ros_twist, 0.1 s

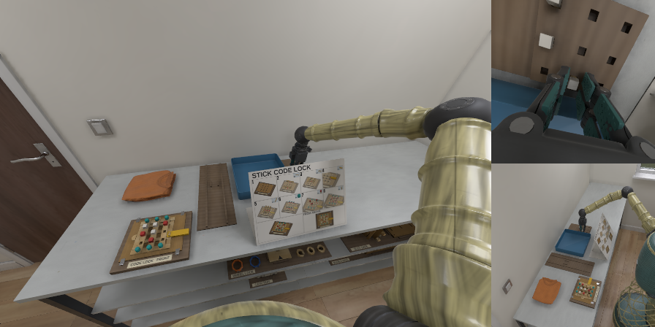R 775 -502 897, 0 0 -100, -100 8 0, 22. Base. Camera 135 -24 1501, 77 -21 -60, -27 -96 0

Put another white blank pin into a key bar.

twist: {linear: {x: 0.000, y: 0.000, z: 0.000}, angular: {x: 0.00, y: 0.00, z: 0.00}}
gripper: {position: 0.022}
cmd_vel: {linear: {x: 0.000, y: 0.000}, angular: {z: 0.00}}
